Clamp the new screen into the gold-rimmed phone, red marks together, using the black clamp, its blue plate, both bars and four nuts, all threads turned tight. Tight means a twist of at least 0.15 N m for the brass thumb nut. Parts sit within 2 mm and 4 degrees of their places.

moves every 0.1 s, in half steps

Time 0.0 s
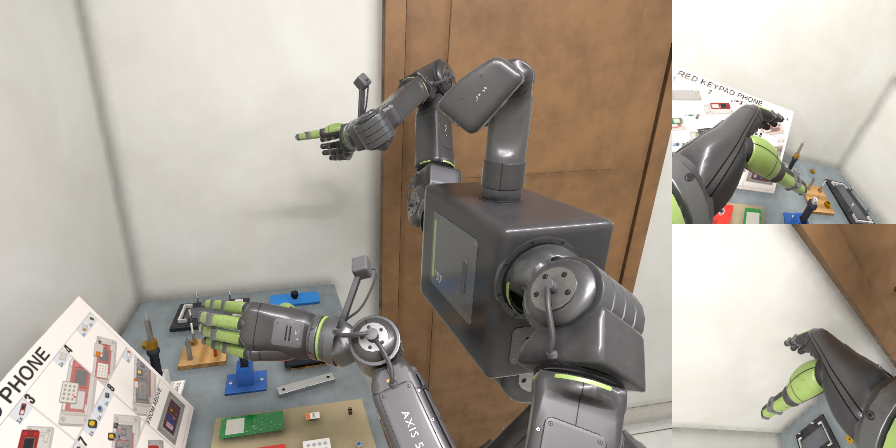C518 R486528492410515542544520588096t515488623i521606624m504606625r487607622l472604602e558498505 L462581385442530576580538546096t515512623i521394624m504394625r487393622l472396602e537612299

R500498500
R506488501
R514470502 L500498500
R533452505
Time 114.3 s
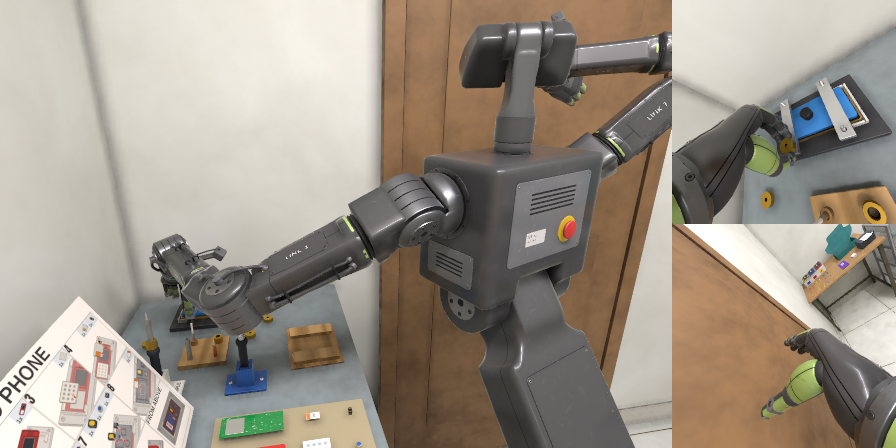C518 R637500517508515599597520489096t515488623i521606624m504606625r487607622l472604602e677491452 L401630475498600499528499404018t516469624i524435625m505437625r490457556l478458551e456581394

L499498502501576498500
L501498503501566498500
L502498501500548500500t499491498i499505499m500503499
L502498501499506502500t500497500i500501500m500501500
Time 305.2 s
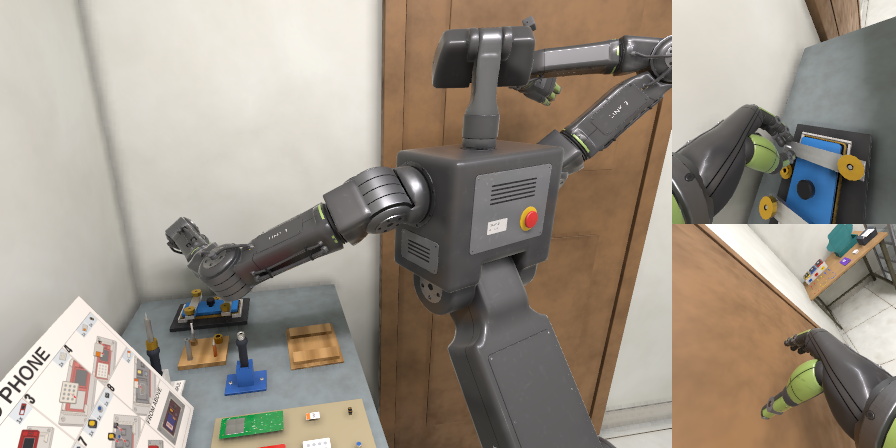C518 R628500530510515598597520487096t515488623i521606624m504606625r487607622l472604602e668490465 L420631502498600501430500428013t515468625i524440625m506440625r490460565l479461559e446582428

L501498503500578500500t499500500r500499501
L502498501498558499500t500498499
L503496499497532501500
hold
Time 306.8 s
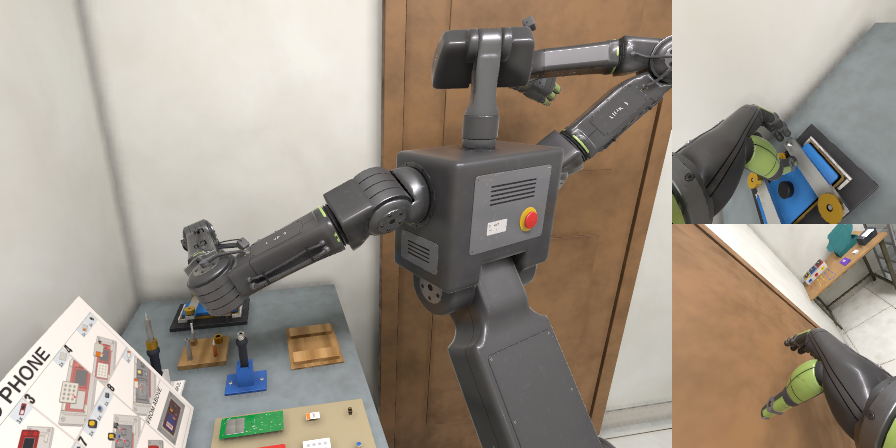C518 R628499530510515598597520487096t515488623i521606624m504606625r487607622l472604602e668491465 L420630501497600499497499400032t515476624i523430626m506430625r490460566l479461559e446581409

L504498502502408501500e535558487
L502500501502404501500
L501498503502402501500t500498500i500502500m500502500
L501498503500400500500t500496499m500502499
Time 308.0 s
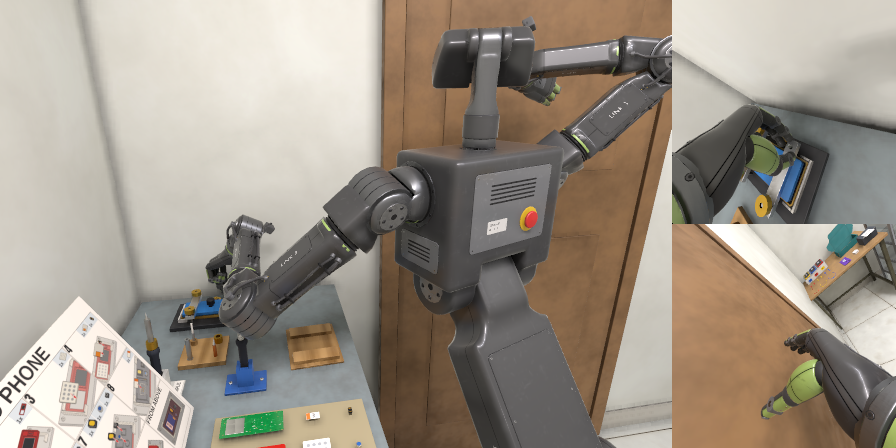C518 R629500531510515598597520487096t515488623i521606624m504606625r487607622l472604602e668490465 L421630502498600499581501441014t515469624i523440626m506439625r490460566l479461559e455597413

L500498500498600499500t500499500i500500499m500501500r499500500l500500501
L500498500501596498500t500495498i500502499m500503499r500500499l501500500
L500498500501590498500t501491497i499504499m500505498r500500497l501500497
L499498502501588498500t501488496i499506498m500506497l501500497e471454511
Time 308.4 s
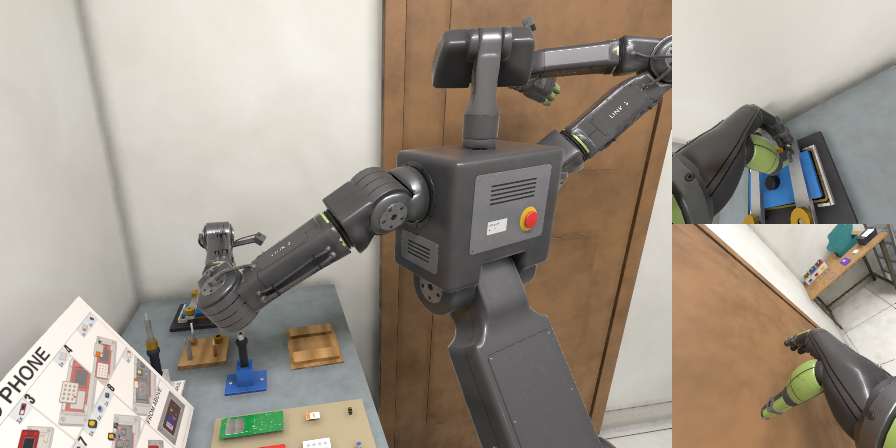C518 R628500530510515598597519487096t515488623i521606624m504606625r487607622l472604602e668491465 L421630501497600499522500403004t515462622i523443624m506443624r490460564l479461558e449587407

L499498502501588498500t501492498i499504499m500503499r500500497l501500497
L497496501501590498500t499509503i501494502m500494503r500500502l500500502
L501496503500594500500t498512504i501493502m500492503
L501498503498598499500t499511503i501493502m500493503r500500503
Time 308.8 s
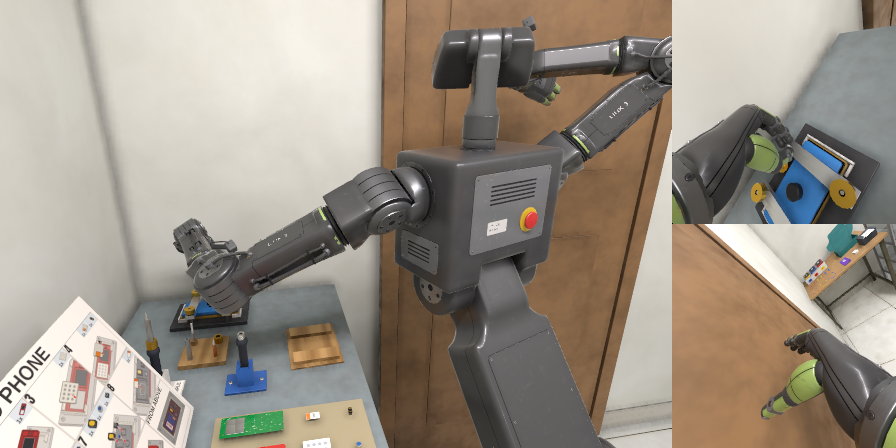C518 R628500530510515598597520487096t515488623i521606624m504606625r487607622l472604602e668491465 L420631501498600500457499410009t515465624i523441625m506440625r490460564l479461558e446583418

L501498503498600499500t500503501i501498501m500499501l500500502
L503496504500594500500t500499500i500501500m500501500l500500501
L503496504500574500500
L502498501498544499500t500507500i500493500m500493500
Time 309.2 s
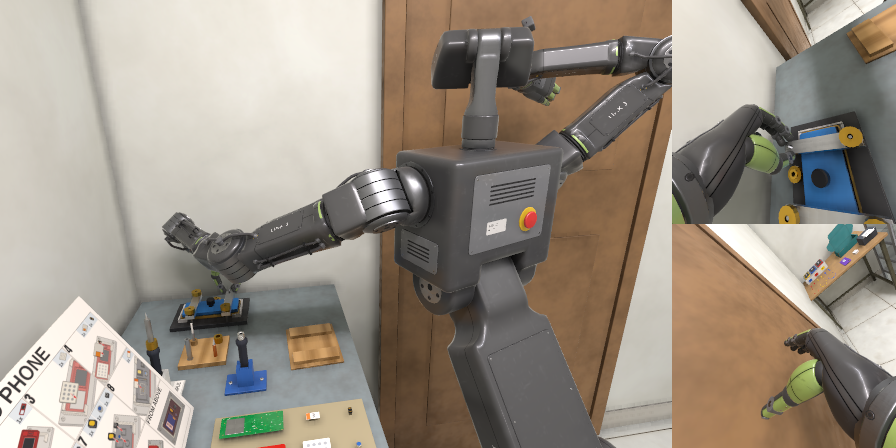C518 R628500531510515598597519487096t515488623i521606624m504606625r487607622l472604602e668491465 L420631502499600501411499455013t515467625i524439626m506439626r490460566l479461559e446579440

L501498498497502501500t500510500i500490500m500491500
L502498496499462502500t500508500i500492500
L500500496501428503500e492526404
L500498496502408501500
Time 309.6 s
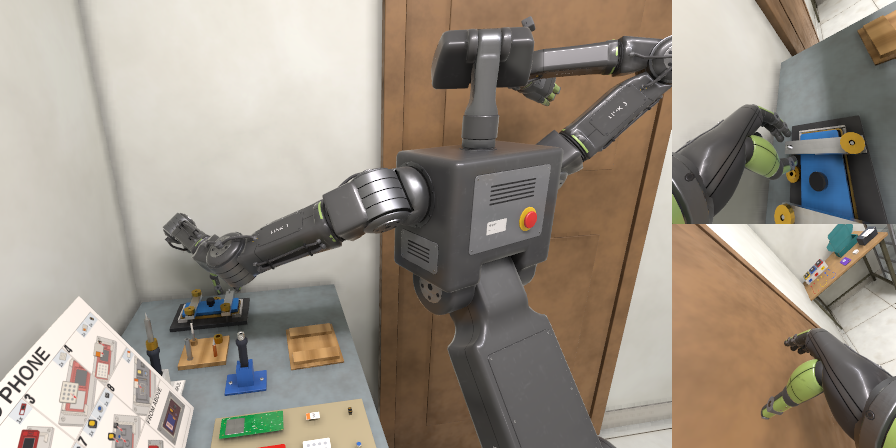C518 R628500531510515598597519487096t515488623i521606624m504606625r487607622l472604602e668491465 L420631502498600500422498437031t515476625i524430626m506430626r490460566l479461559e446581432

L502496496502402501500
L504496500502402501500
L504498502502406501500
L505498503502410501500e512508442
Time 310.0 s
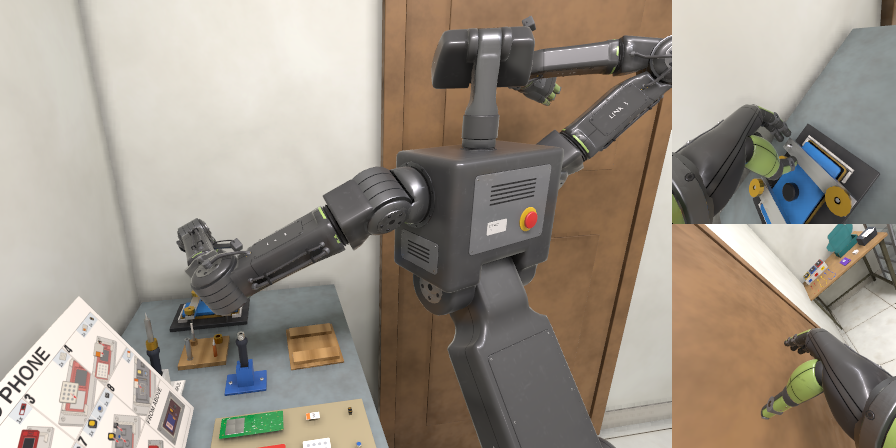C518 R628500530510515598597519487096t515488623i521606624m504606625r487607622l472604602e668491465 L420630501497600499483499401032t515477625i524430626m506430626r490460566l479461559e446582411

L505498503502410501500e530544468
L504500502502406501500e537562491
L500500500502402501500
L500498500502400501500t500497500i500501500m500501500
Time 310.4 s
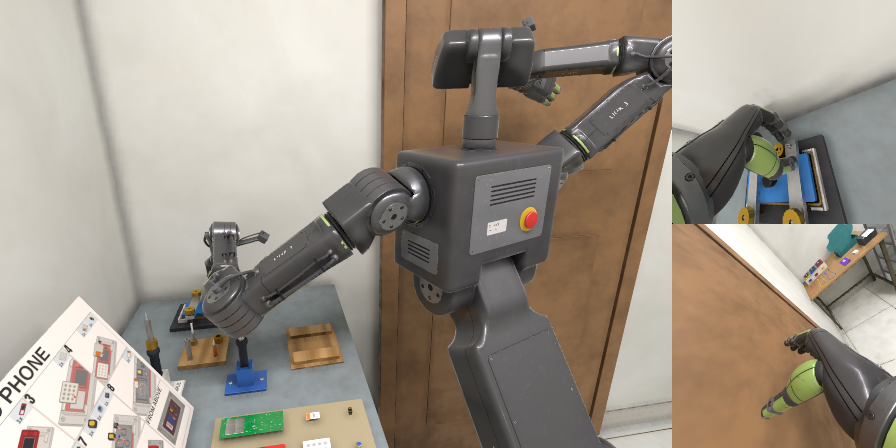C518 R628500530510515598597519487096t515488623i521606624m504606625r487607622l472604602e668491465 L421630502498600499550501413032t515477625i524430626m506430626r490460566l479461559e452592408

L499498502500400500500t500498500i500502500
L501498503500402500500t500494500i500505500m500506500
L503498504499418502500t500494500i500506500
L504498502499442502500t500495500i500506500m500506500
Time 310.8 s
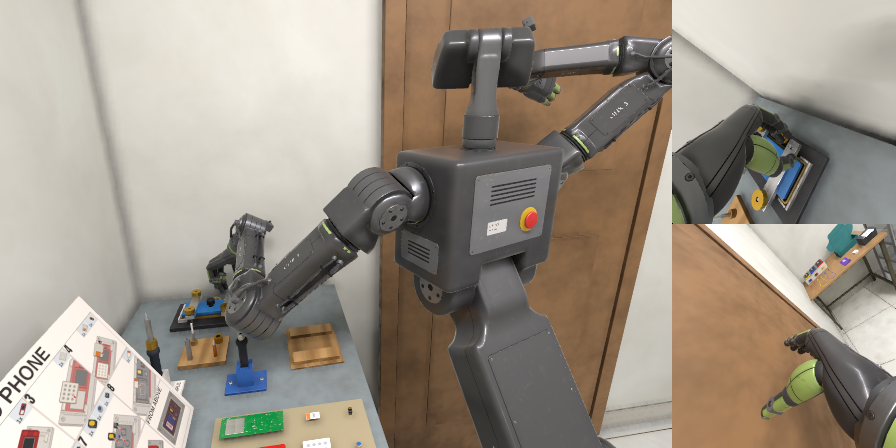C518 R629500531510515598597520487096t515488623i521606624m504606625r487607622l472604602e668491465 L420630502498600500594502465021t515471625i524434626m506435626r490460566l479461559e458601420

L502500501498486499500t500499500i500501500m500502500
L500500500496528498500t501494498i500503499m500504498
L499500497498564499500t500497500i500503500m500502500
L499500497498588499500t500495499i500504499m500503499
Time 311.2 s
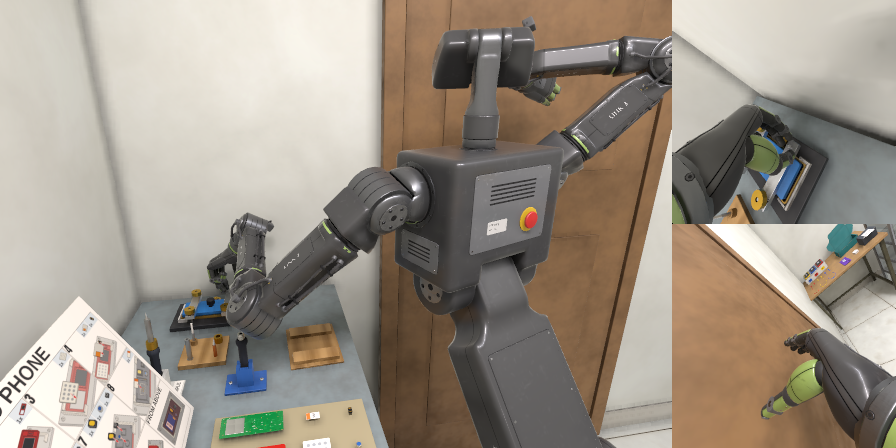C518 R629500531510515598597520487096t515488623i521606624m504606625r487607622l472604602e668491465 L421630502498600499588501453012t515466624i524439625m506439625r490460566l479461559e457600417

L501500498498598499500t501490497i499506498m500505498r500500497l500500498
L500498500501598498500t500501500i500500501m500500501r500500501l501500500
L500498500501598498500i500498501m500498501l500500501
L501498503501596498500t499506502e468442494
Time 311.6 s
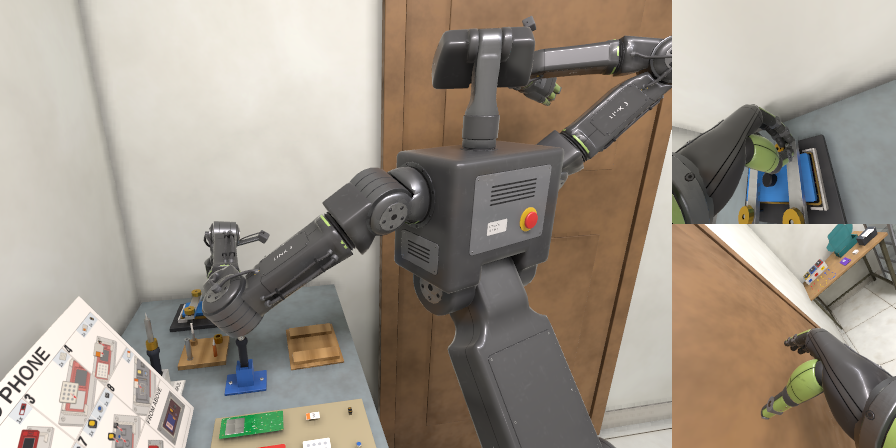C518 R628500530510515598597519487096t515488623i521606624m504606625r487607622l472604602e668491465 L421631501498600499534500406009t515464623i524440626m506440625r490460566l479461559e451590407

L499498502501594498500e468448516
L496496500500590500500
L500498500500592500500
L501496503499596497500
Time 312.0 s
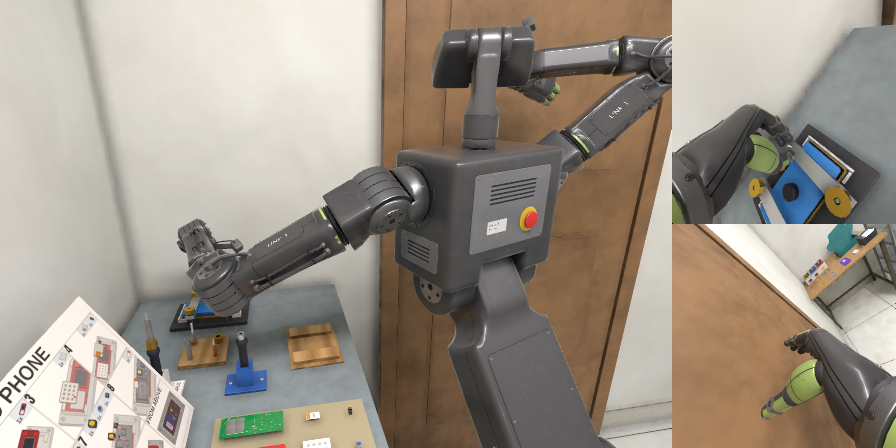C518 R628500530510515598597519487096t515488623i521606624m504606625r487607622l472604602e668491465 L420631501497600500475499403012t515467624i523440625m506440625r490460566l478461560e446583415

L501496503499598497500
L501496503500600500500
L501498503500586500500
L502496501499566502500t500501500i500499500m500499500
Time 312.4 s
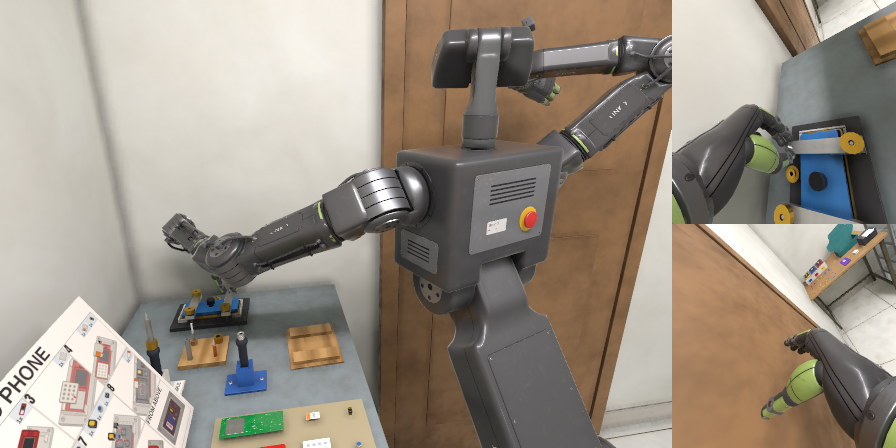C518 R628500531510515598597519487096t515488623i521606624m504606625r487607622l472604602e668491465 L420631502499600501414500449012t515467624i523440625m506440625r490460566l478461560e446580438

L503498499499528502500t500510500i500490500m500490500
L501498498499484502500
L500500496499446502500
L500498496500418500500
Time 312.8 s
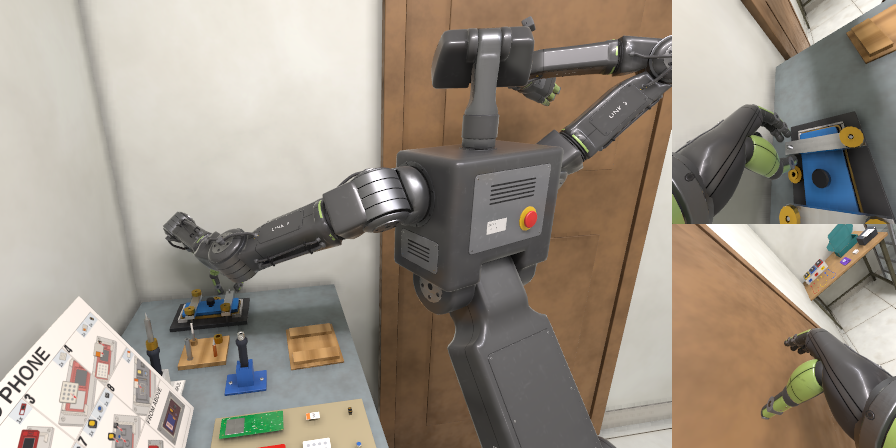C518 R628500531510515598597519487096t515488623i521606624m504606625r487607622l472604602e668490465 L420631502498600500417498445030t515476624i523430625m506430625r490460566l478461560e446580436

L502498496502404501500e498522386
L503498499502402501500
L504496500502404501500
L504496502502406501500
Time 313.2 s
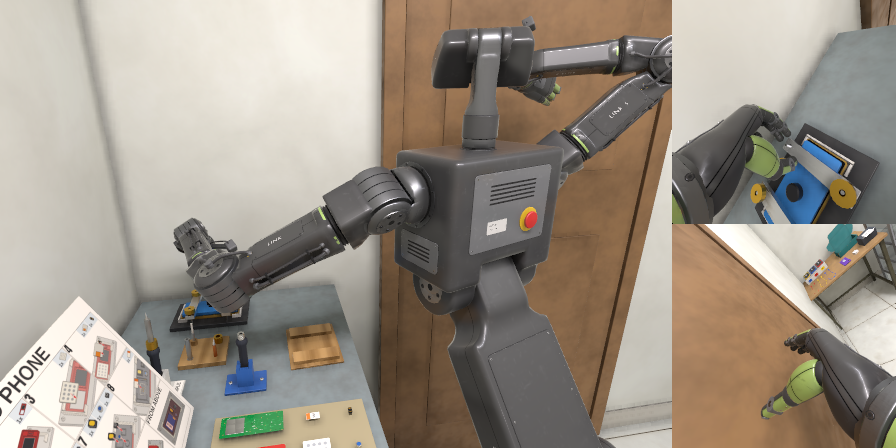C518 R628500530510515598597519487096t515488623i521606624m504606625r487607622l472604602e668491465 L420631501498600499473498404032t515477624i523430625m506430625r490460566l478461560e446583414

L505498503504408502500e520524452
L505500503502406501500e540564481
L502500501502402501500e543568502
L500498500502398501500
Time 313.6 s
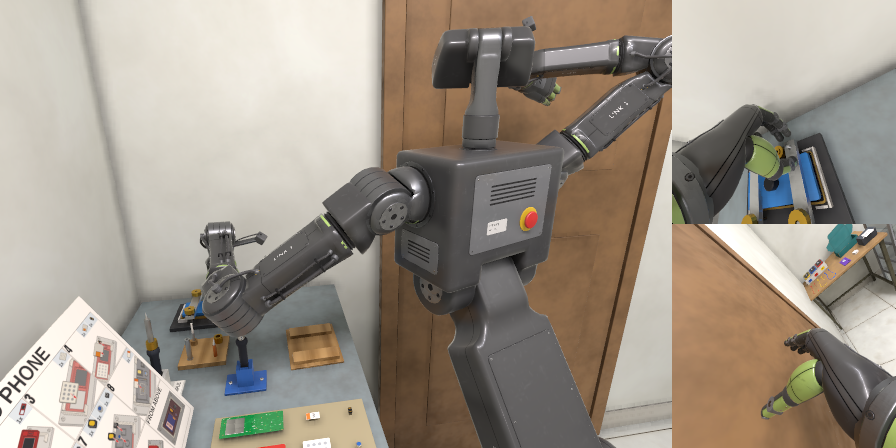C518 R628500530510515598597519487096t515488623i521606624m504606625r487607622l472604602e668490465 L421630502498600499541500409032t515477624i523430625m506430625r490460566l478461560e452592408

L500498500502400501500t500497500i500501500m500501500r500500499
L501500503500400500500t501491498i500504499m500504499r500500498l500500498
L501498503500410500500t500495500i500509500m500509500r499500500l501500500
L504498502497430501500t500497500i500504500m500504500r500500501
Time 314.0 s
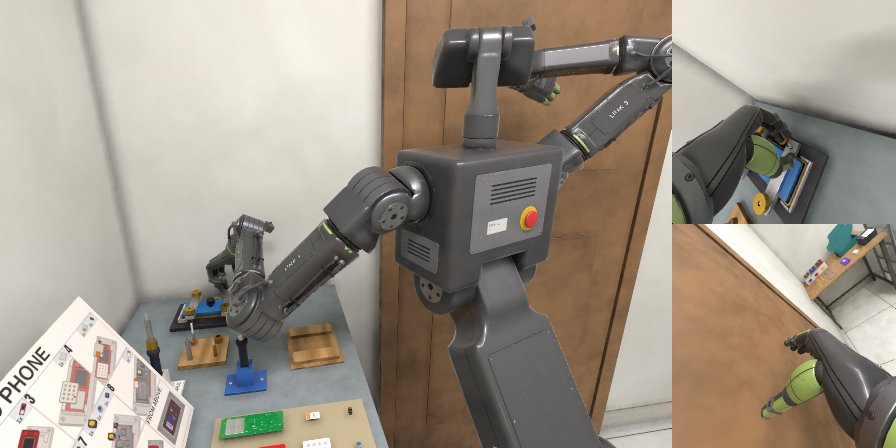C518 R629500531510515598597519487096t515488623i521606624m504606625r487607622l472604602e668490465 L421630502498600501591502458021t515470624i524434625m506434625r490460565l479461559e459602419

L502500501497452501500t500499501i500504501m500504501r500500501l500500501
Lt500497500i500503500m500503500
L500500500498494499500t500497500
Lt500495499i500503499m500503499r500500499l500500499
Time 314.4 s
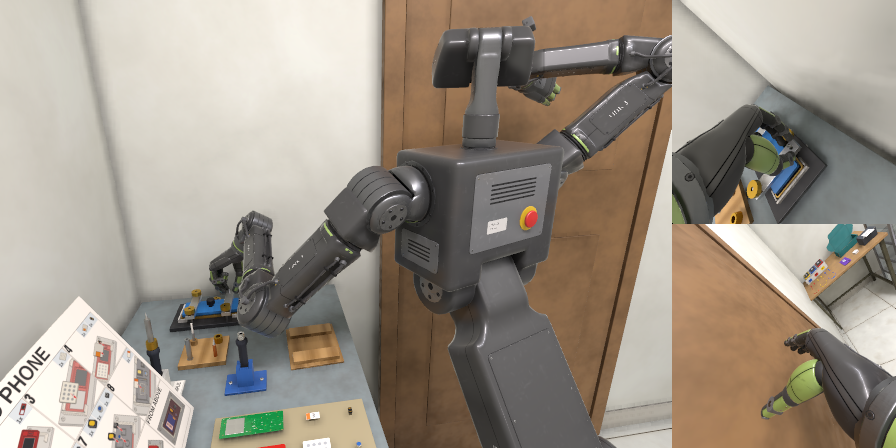C518 R629500531510515598597520487096t515488623i521606624m504606625r487607622l472604602e668490465 L421630502498600499598502479014t515468624i524439625m506439625r490460566l478461560e461604425

Lt500498500i500501500m500501500r499500500l501500500
Lt500496499i500502499m500502499r500500499l500500499
Lt500502500i500499500m500499500r500500501l501500500
Lt500501501e481484489
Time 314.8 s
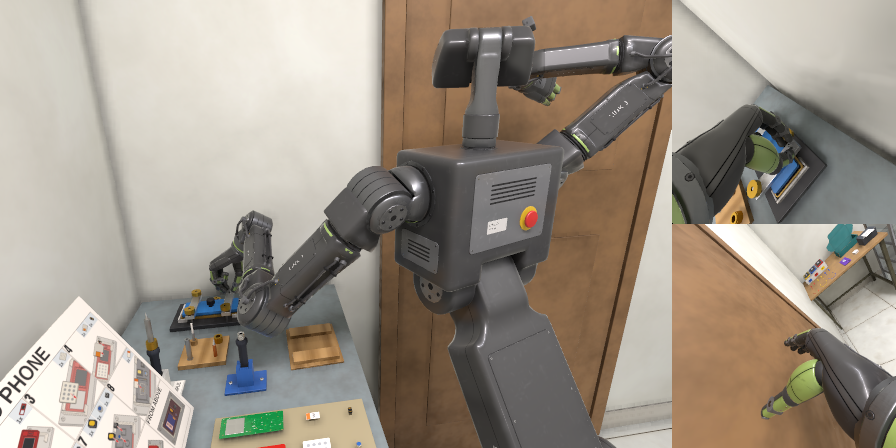C518 R629500531510515598597520487096t515488623i521606624m504606625r487607622l472604602e668490465 L421630502498600499598501479011t515466624i524440625m506440625r490460566l479461559e461604425

Li500499501m500499501e463462480
Le457450480
Le459448483
L501498498e462448487
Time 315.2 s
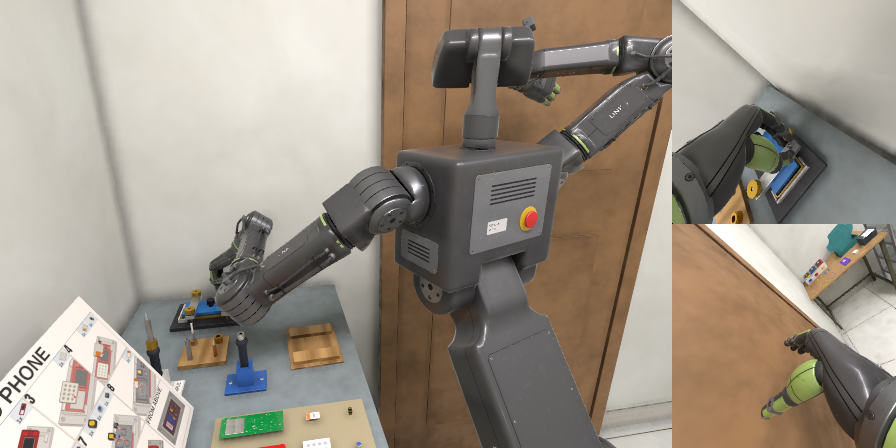C518 R628500531510515598597520487096t515488623i521606624m504606625r487607622l472604602e668490465 L421630502498600499598502479012t515466625i524440626m506439625r490460567l479461559e453594421

Le465446490
L500496500e468446492
Le471448495
L500498500e476452500
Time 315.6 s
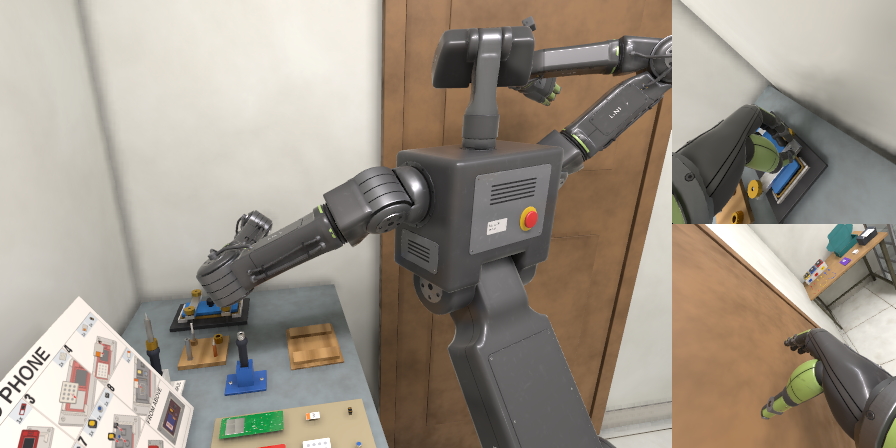C518 R628500531510515598597519487096t515488623i521606624m504606625r487607622l472604602e668490465 L421630502498600499598501479012t515466625i524440626m506439625r490460567l479461559e446583420

L500498500e479454501
Le481454502
Le483456503
Le485456504
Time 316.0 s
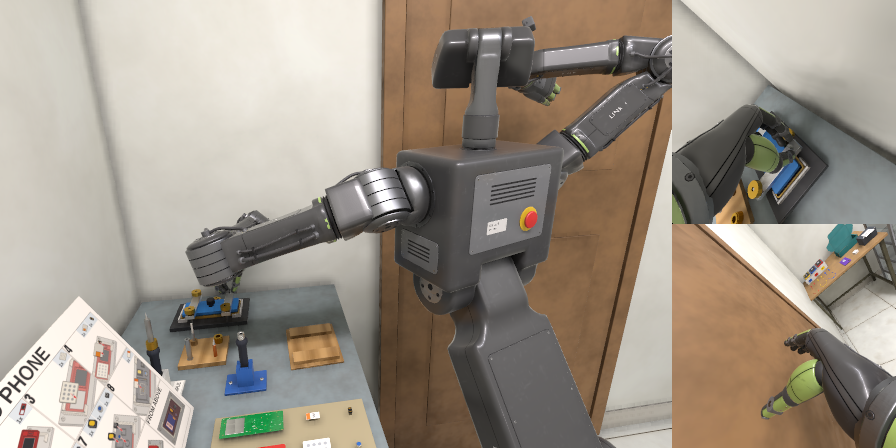C518 R628500531510515598597519487096t515488623i521606624m504606625r487607622l472604602e668491465 L421630502499600499598501479012t515466625i524440626m506439625r490460567l479461559e442573420

L500496500e488458507
Le489460508
Le491464509
L501498498502498501500e494474508
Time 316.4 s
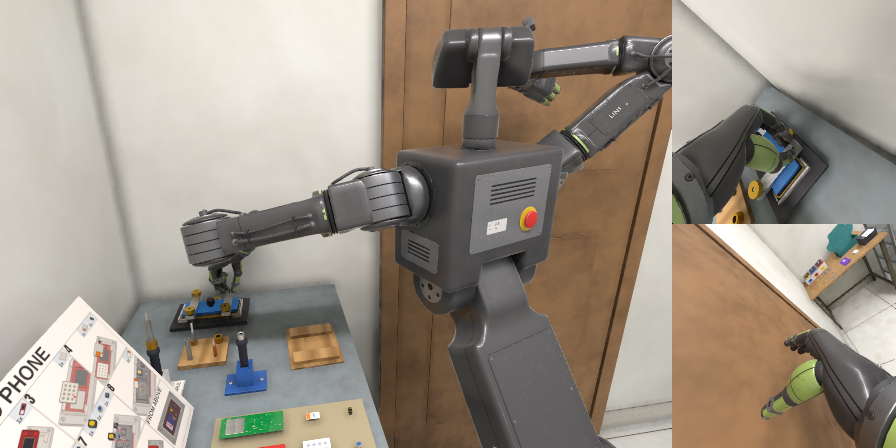C518 R628500531510515598597519487096t515488623i521606624m504606625r487607622l472604602e668490465 L421630502499600499598501479012t515466625i524440626m506439625r490460567l479461559e439564422

hold
L502498501500500500500
L502498501
hold
L500498500500502500500
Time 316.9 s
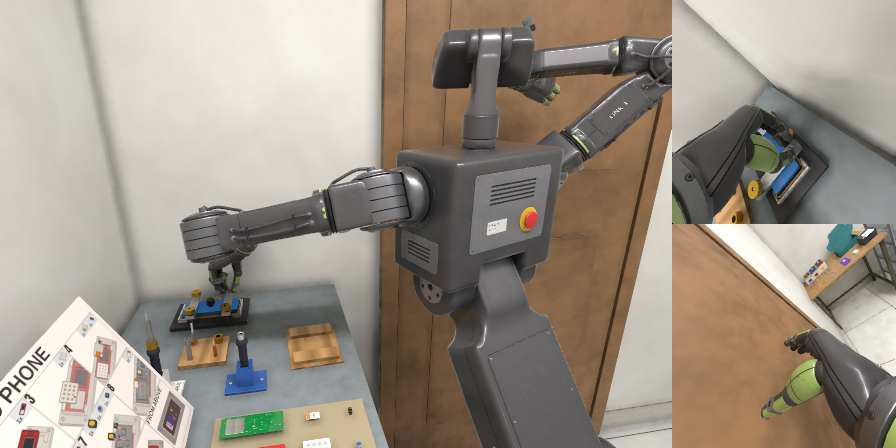C518 R628500531510515598597519487096t515488623i521606624m504606625r487607622l472604602e668491465 L421630502498600499598501479012t515466625i524440626m506439625r490460567l479461559e439563422

L500498500500520500500
L501500498498540499500
L503500499498566499500
L503500499498586499500
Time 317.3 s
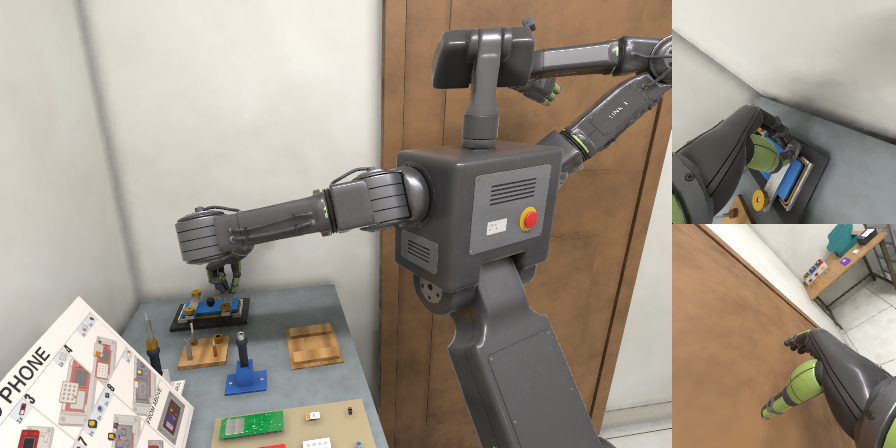C518 R628500531510515598597519487096t515488623i521606624m504606625r487607622l472604602e668491465 L421630502499600499588501452012t515466625i524440626m506439625r490460567l479461559e439561416

L501500498500588500500
L500500500501580498500e501474465
L500500500501572498500
L499500502501564498500t499501500
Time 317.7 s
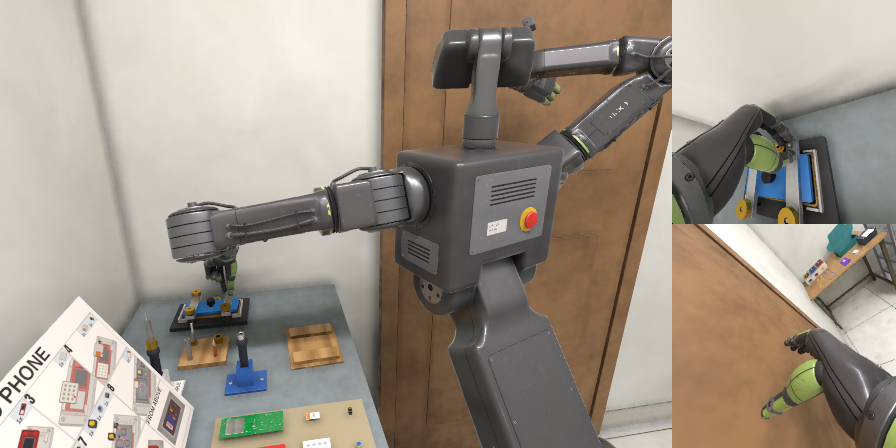C518 R628500530510515598597519487096t515488623i521606624m504606625r487607622l472604602e668491465 L421631501499600499545500411011t516466625i524440626m506439625r490460567l479461559e439557409

L499500502500560500500
L500500500500556500500
L502500501500558500500
L502500501500560500500
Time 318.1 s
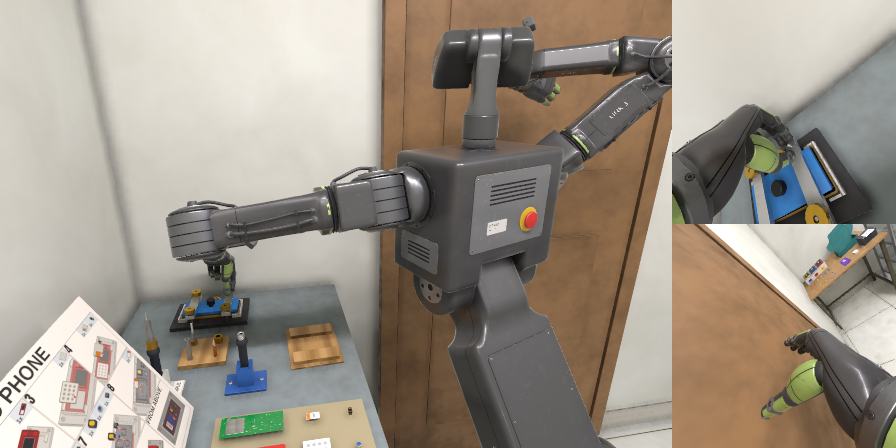C518 R628500531510515598597519487096t515488623i521606624m504606625r487607622l472604602e668491465 L420631502498600500503500400012t515467625i524439626m506439625r490460567l479461559e439557410

L504500502500560500500e501524522
L504500502500568500500e502538534
L502500501498584499500
L502500501498596499500
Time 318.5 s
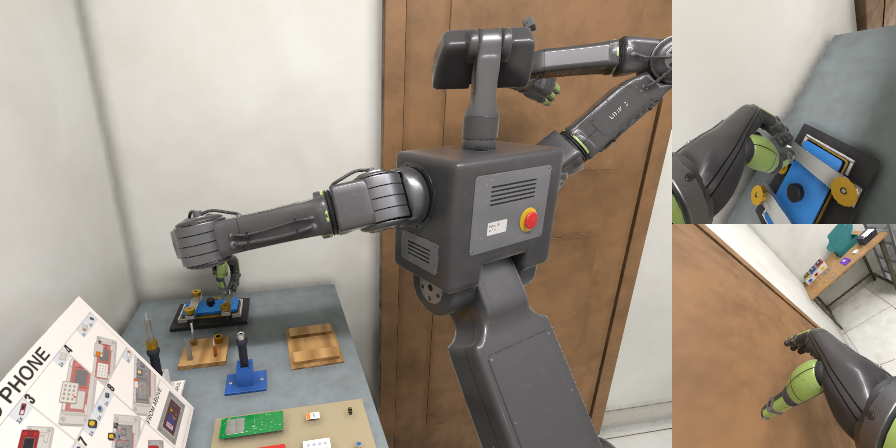C518 R628500530510515598597520487096t515488623i521606624m504606625r487607622l472604602e668491465 L420631502498600500453499412012t515467625i523440626m506439625r490460567l479461559e439564418

L501500503500600500500
L500500504500590500500
L503498504500570500500
L502496501499536502500t500510500i500490500m500488501
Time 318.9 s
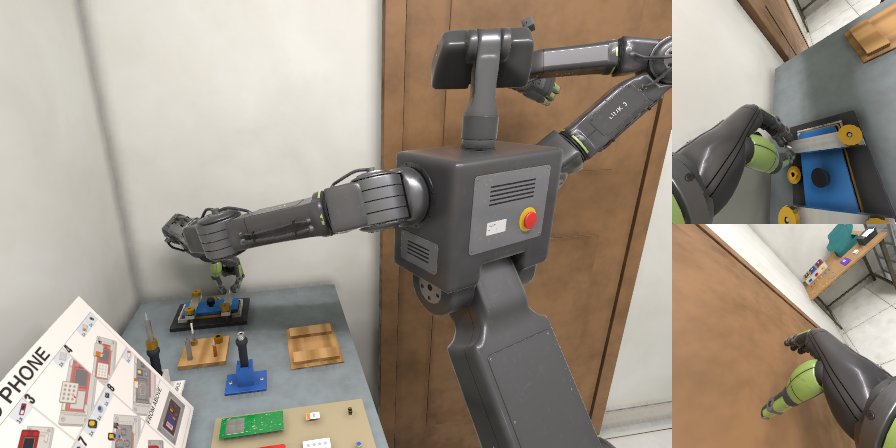C518 R628500531510515598597519487096t515488623i521606624m504606625r487607622l472604602e668491465 L421631502500600502410501457012t515467625i523440626m506440625r490460567l479461559e442567439

L501498498497494501500m500486500
L501498498499454502500m500487500
L500498496499424502500m500497500e484492402
L500496496499406502500m500502500
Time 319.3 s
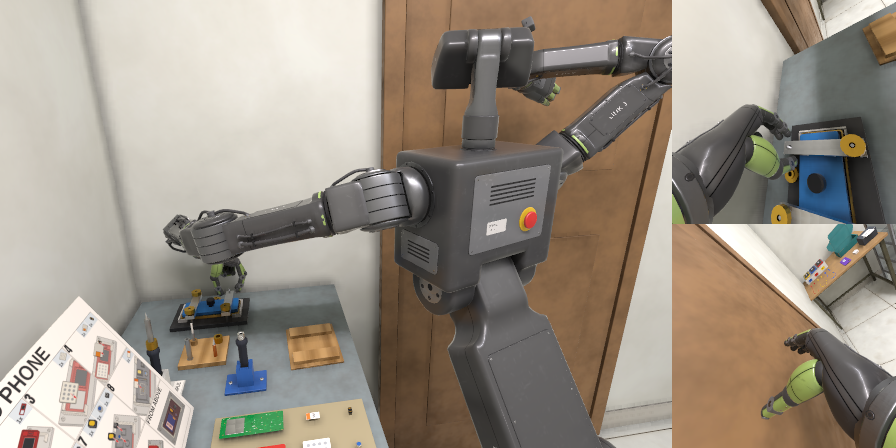C518 R628500531510515598597519487096t515488623i521606624m504606625r487607622l472604602e668491465 L420632502499600500419499441033t515476625i523430626m506426625r490460567l479461559e440567429

L501498498502400501500
L504498500504406502500m500502500
L504496500502420501500e499468442
L504496502502432501500
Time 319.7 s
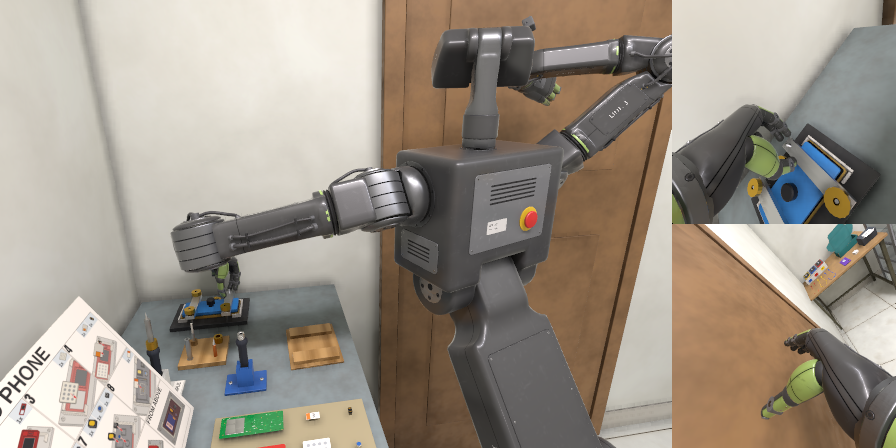C518 R628500530510515598597519487096t515488623i521606624m504606625r487607622l472604602e668491465 L420631501498600499482499402032t513477625i523430626m506429625r490460567l479461559e439562412

L504498502502436501500
L506498501500438500500t505499500
L508498502500440500500t508500500e503506488
L510498502502440501500t512501501e505522494
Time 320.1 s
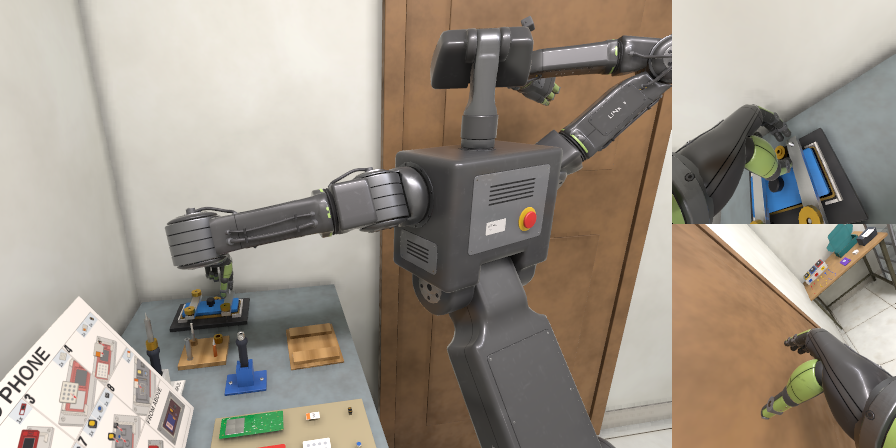C518 R628499531510515598597519487096t515488623i521606624m504606625r487607622l472604602e668491466 L419631501498600499527500404030t505475623i523430626m506429625r490460567l479461559e439560407

L514496504502432501500t515502501e506536501
L515496505503420499500t517501502i500502500m500501500e507544514
L514498504500412500500t509498501m500502500r500500499
L502500501499406502500t499491499i500504499m500504499r500500498l500500498
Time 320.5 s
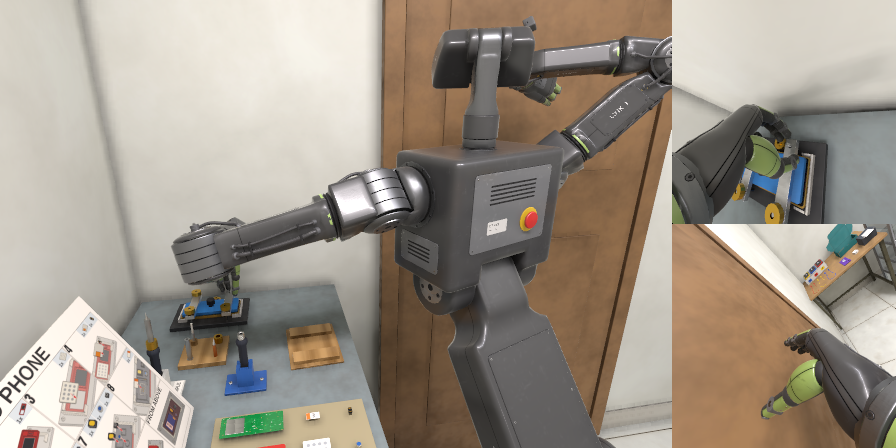C518 R629500530510515598597520487096t515488623i521606624m504606625r487607622l472604602e668491466 L421631502499600500568500427030t519475624i523431626m506430625r490460567l479461559e441568410

L499500502501414503500t497487497i499506498m500506498r500500497l500500497
L497500501499432502500t500483495i499509498m500508497r500500497
L498498499499470502500t499500501i501502501m500503501r500500502l500500502
L500498500499516502500i501500502m500501502
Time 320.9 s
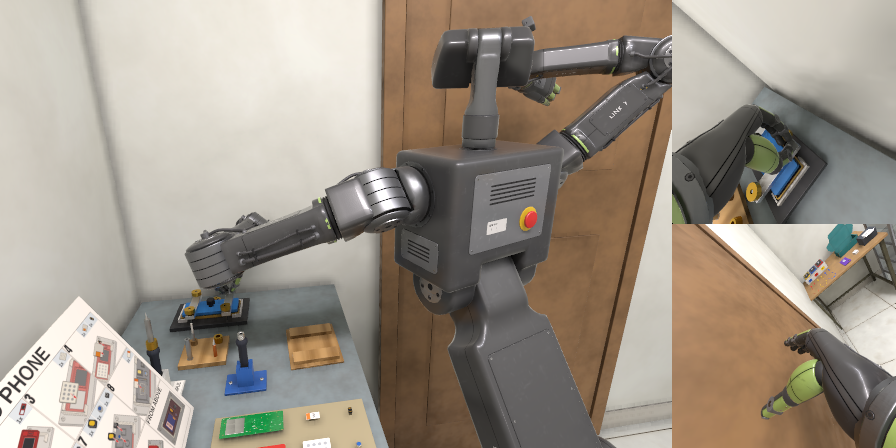C518 R628500531510515598597519487096t515488623i521606624m504606625r487607622l472604602e668491465 L421631502499600500597501474008t516461622i523439624m506438623r490460564l479461557e442574419

L501498498498554499500t499510503i501501501m500501502
L501500498498582499500t500498499i500502499m500502499r500499500
L501500498498590499500t501488497i499506498m500505498r500500497l500500498
L501500498498586499500t501484495i499507498m500506497l501500497e495460463
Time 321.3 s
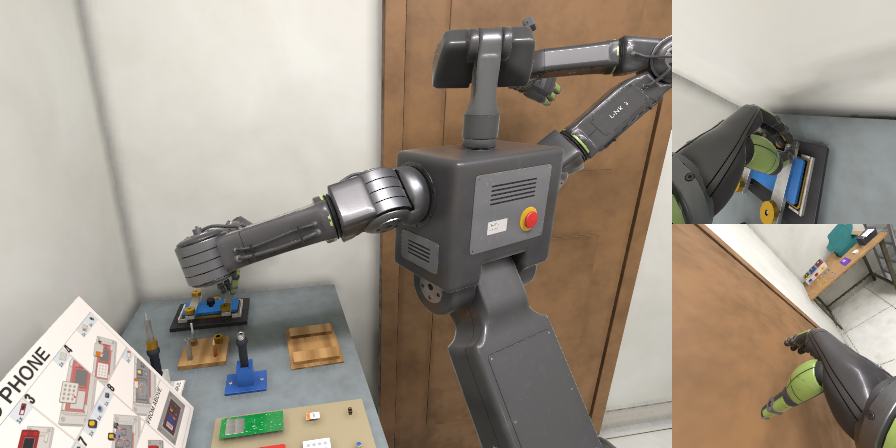C518 R629500530510515598597520487096t515488623i521606624m504606625r487607622l472604602e668491465 L421631502498600499571500429008t516463623i524439625m506440624r490460565l479461559e441568409

L500500500501580498500t500493498i499505499m500503499r500500497
L498498499501572498500t499500500i499503499m500500501r500500497l501500497
L500498500500568500500t499510503i500500501m500496503r500500502l500500502
L500498500500566500500t499512503m500497502r500499503
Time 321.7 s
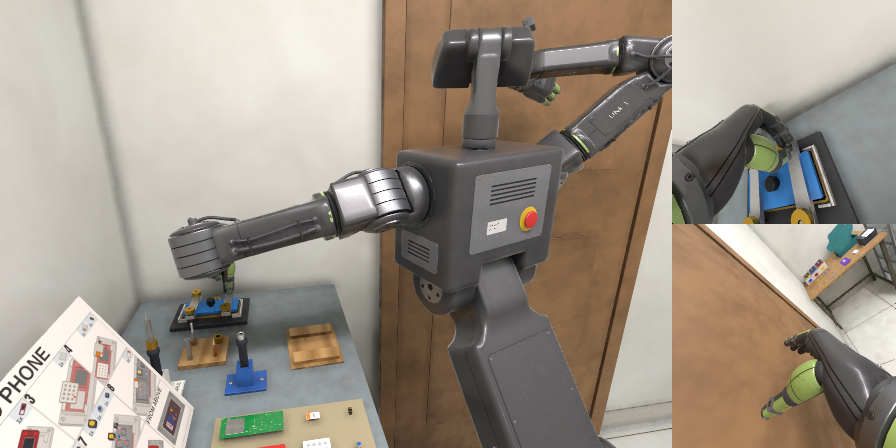C518 R628500531510515598597519487096t515488623i521606624m504606625r487607622l472604602e668491465 L421631502498600499523500403005t515461623i523439625m506442624r490460563l479461556e440563407

L502500501500566500500t499509502r500499503
L502500501500568500500l500500502
L500500500498572499500i500502499l500500501
L500500500498582499500
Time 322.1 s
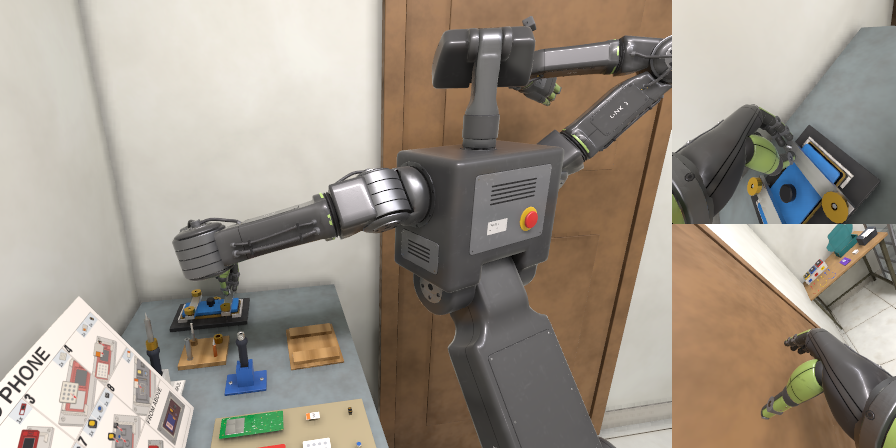C518 R629500531510515598597520487096t515488623i521606624m504606625r487607622l472604602e668491465 L421631502498600500473499404015t515468624i524437626m506440625r490459566l479461560e440566412

L500500500501594498500t499501501
L501500503501600498500t499500501
L503500504500596500500t500499500e511504613
L504498502499576502500t500498499
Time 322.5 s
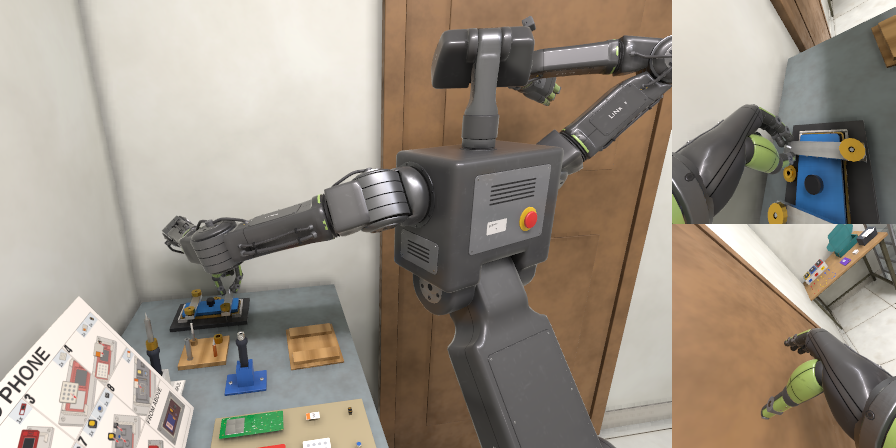C518 R628500531510515598597519487096t515488623i521606624m504606625r487607622l472604602e668491465 L420631502500600501417500444013t515469625i524440625m506441625r490459566l479461560e442570433

L502496501497550501500t500504499i500493500m500491501
L503498499497506501500t500509499i500490500m500486500
L501498498499464502500t500508500i500491500m500486500
L498498495499430502500m500495500
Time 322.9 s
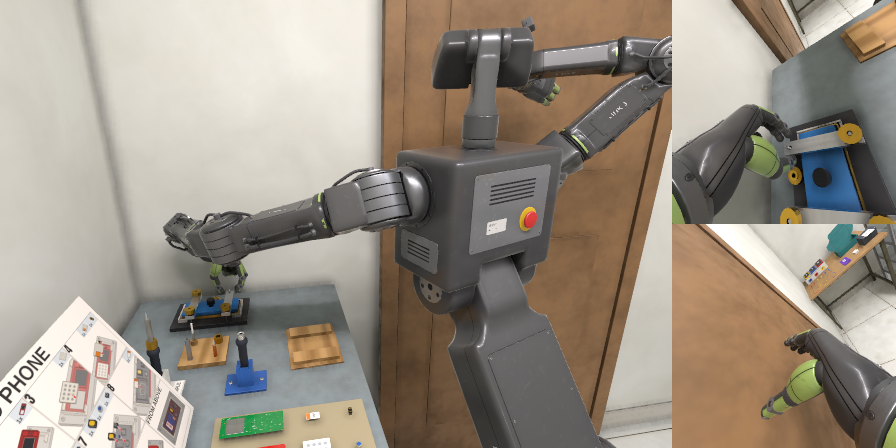C518 R628500531510515598597519487096t515488623i521606624m504606625r487607622l472604602e668491465 L420632502499600500413499451030t515475624i524431625m506428625r490459566l479461560e442570436

L500498496502410501500m500501500
L504498497502404501500m500503500e491480392
L504496500502404501500
L504496502502416501500
